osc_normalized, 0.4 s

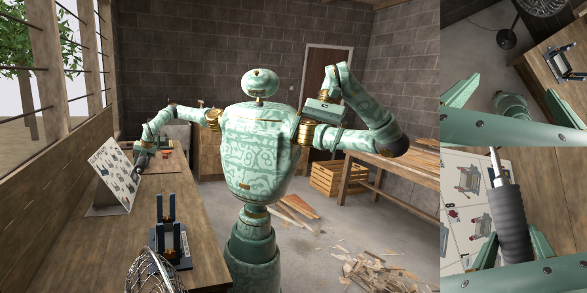R 328 -536 156, 4 -36 -93, -68 67 -29, 49. L 378 328 442, 40 -13 -91, 5 -99 16, 110. Base. Camera 1121 494 616, -80 -53 -27, -56 83 4

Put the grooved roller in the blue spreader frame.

[0.000, 0.000, -0.003, -0.005, 0.003, -0.007, 0.29, 0.000, 0.000, 0.000, 0.000, 0.000, 0.000, -1.00, -0.048, 0.270, 0.124]
